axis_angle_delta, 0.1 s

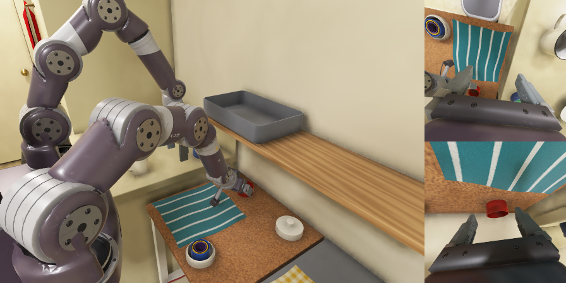R 610 83 865, 62 30 -72, -44 90 0, 83. L 416 199 1032, 0 0 -100, 0 100 0, 94. Base. Camera 99 -534 1473, 48 75 -46, 85 -53 0

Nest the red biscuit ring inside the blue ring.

right position: 3.3 1.8 -0.1; rotation: 0.47 -0.85 0.23 2.2
left position: 0.0 0.0 0.0
base: 0.0 0.0 0.0
